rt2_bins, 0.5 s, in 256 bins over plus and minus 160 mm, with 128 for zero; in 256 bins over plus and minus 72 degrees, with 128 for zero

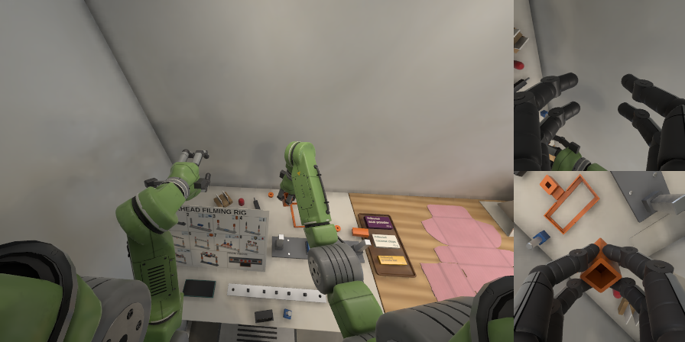R 512 -98 1017, 1 1 -100, -83 56 0, 1, tips 19 -7 146, 18 11 146, -18 13 145, -18 -10 145. L 455 197 1253, 87 0 -50, 50 3 87, 46, tips 19 31 146, 18 -31 146, -18 -30 146, -18 31 147. Base. Camera 109 5 1666, 63 4 -77, 7 -100 0

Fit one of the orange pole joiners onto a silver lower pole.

0 63 113 128 127 127 118 255 128 128 128 128 128 128 128 128 128 128 128 128 128 128 128 128 128 128 163 128 128 128 128 128 128 128 128 128 128 128 128 128 128 128
